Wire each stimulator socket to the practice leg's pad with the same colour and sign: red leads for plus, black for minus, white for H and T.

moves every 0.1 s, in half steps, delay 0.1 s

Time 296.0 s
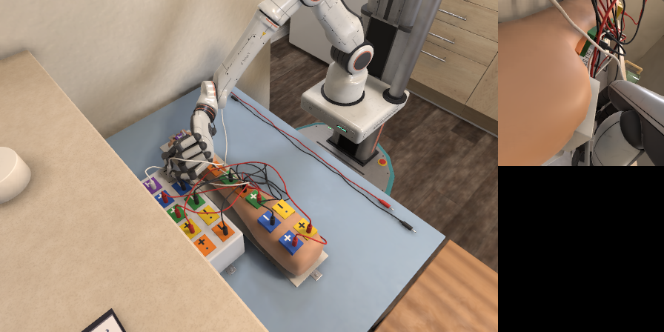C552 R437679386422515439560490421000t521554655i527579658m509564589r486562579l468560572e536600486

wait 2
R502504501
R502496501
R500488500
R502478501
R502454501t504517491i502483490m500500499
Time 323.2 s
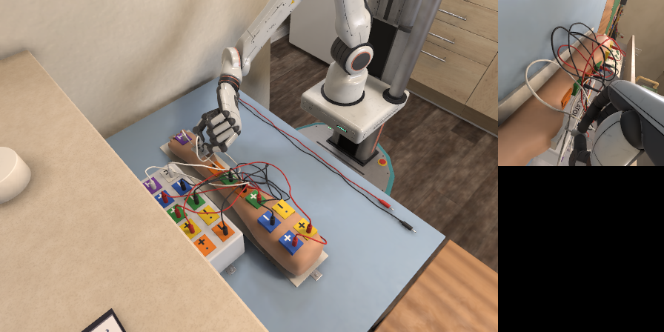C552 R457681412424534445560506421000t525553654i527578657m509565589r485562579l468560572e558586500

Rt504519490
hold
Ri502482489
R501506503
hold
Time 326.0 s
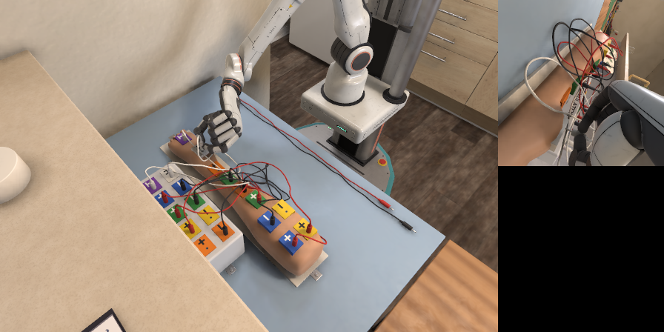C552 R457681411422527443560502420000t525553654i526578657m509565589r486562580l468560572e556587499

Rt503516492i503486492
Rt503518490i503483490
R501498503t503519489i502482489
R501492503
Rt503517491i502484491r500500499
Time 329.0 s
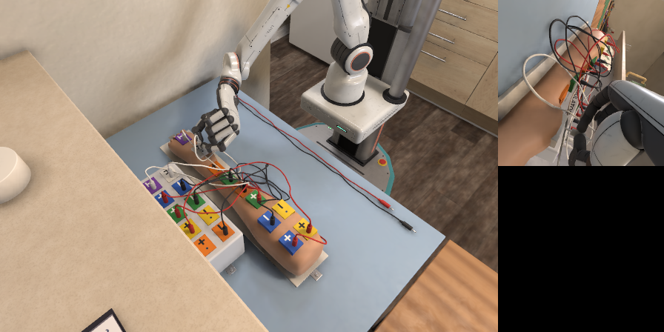C552 R456680412423527442560498420000t526554655i528578657m509565589r486562579l468560572e555587499

R502498501497498501500r500500499l501500500
R503500499488498505500t502508496i500492496
R501504498479500509500m500500501
R501506498474500509500t502510496r499500500
R501504498476500510500t502512494i502490494
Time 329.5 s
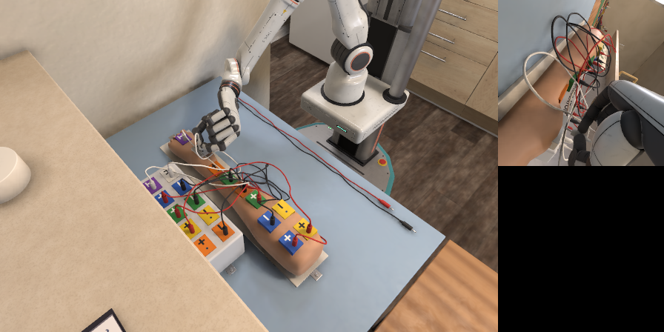C552 R456680411423518439561492421000t526553654i526578657m509565588r486562579l469560571e551589498

R500504500484500507500t502514493i502488493
R502504501t502515492i503486492
R501504503t502511494i502490494m500500499
R502506501t501509496i501492496
hold
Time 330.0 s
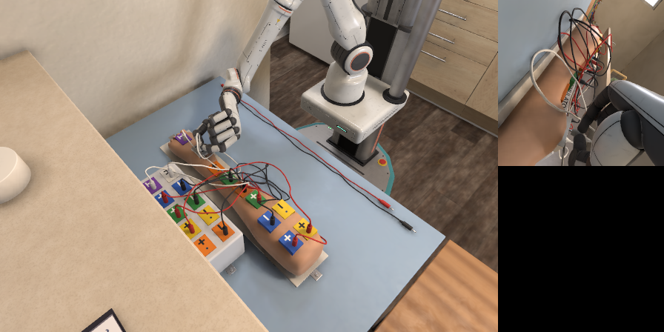C552 R456681411422510438561487422000t526553654i526578657m509565588r485562579l469560572e544592497

Rt502511495i502490495m500500501
Rt503513494i502489494
Rt503515492i503487492
Rt503517491i503484491
R500506500t504519490i504482490
R500510500
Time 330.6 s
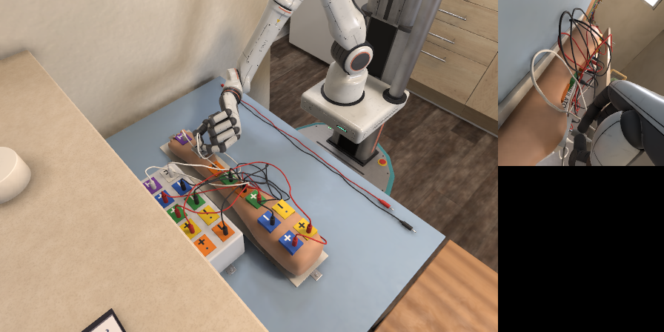C552 R456681411422510438561487422000t525553655i526578657m509565589r485562579l469560572e544592496

hold
R502510501t504519489
hold
hold
hold
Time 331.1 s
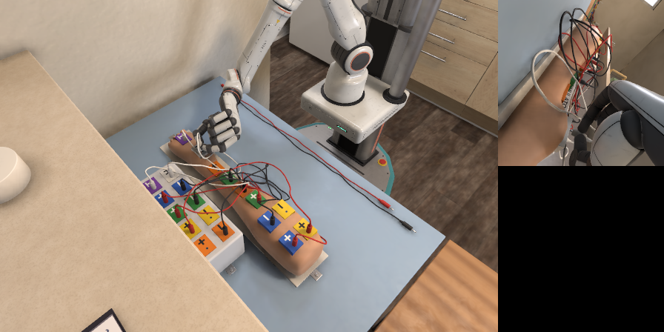C552 R456682411422509438561487422000t525553655i526578657m509565589r485562579l469560572e544593496

R502498501
R502484501
R500456500
R500430500t503515492i503486492
R502420501t502512494i502490494m500500499
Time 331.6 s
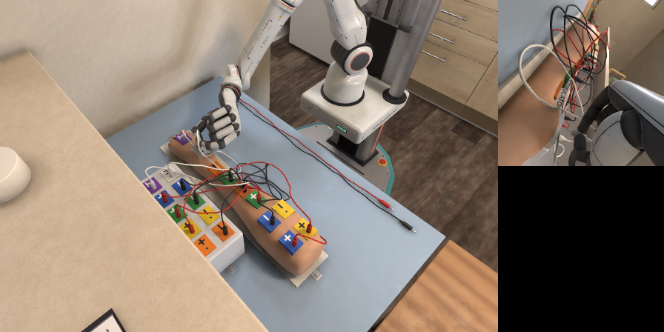C552 R456676411422510438561487422000t525553655i526578657m509565589r485562579l469560572e547591497

R503426502t502509495i501493496
R502454501
hold
R500500500t502510495i502492496m500500501
Rt502509495
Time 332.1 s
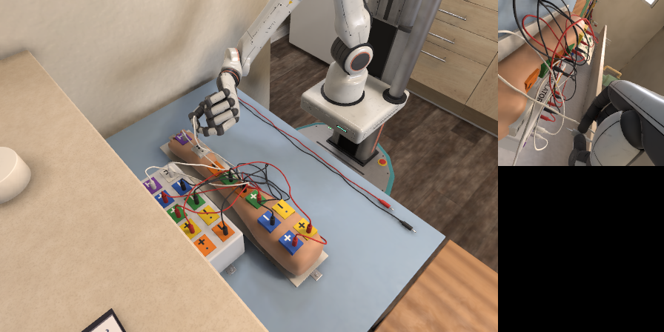C552 R456664411422510438561487422000t525553655i526578657m509565588r485562579l469560572e557587500

hold
R503506504507502499500i501492496
R503516504517502498500
R503518502522502498500t502510495
R503518502522500498500t502512494i502490495
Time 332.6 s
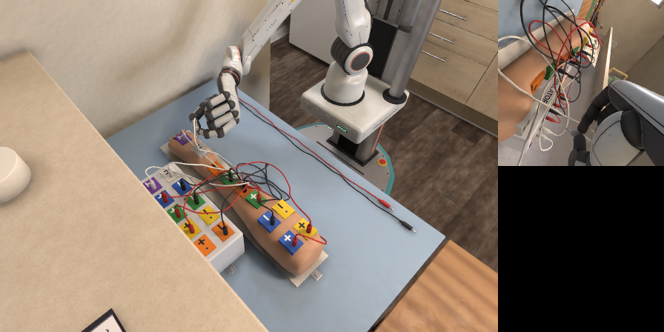C552 R456666411422515440560493420000t526553655i526578657m509565589r485562579l469560572e559586501

R503518502523500497500t502514493i502488494
R503518504521502496500t502516491i502486492
Rt503518491i503484491
R502502501t503517491i503485492
R502500501t502515492i502487493
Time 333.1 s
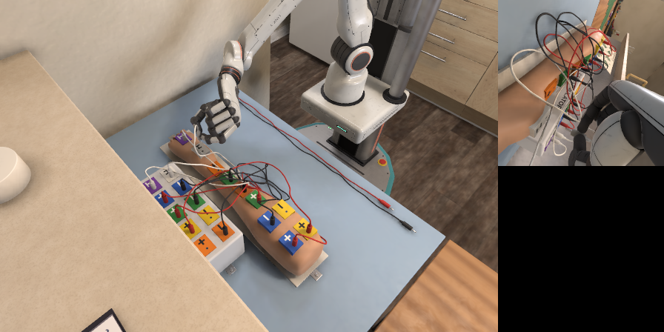C552 R456671412422526443559504420000t526553655i529578657m509565589r485562579l469560572e562585501

Rt502510494i499490494m500500499
Rt502509496i501492496
hold
Rt502509495
R501514503501500498500
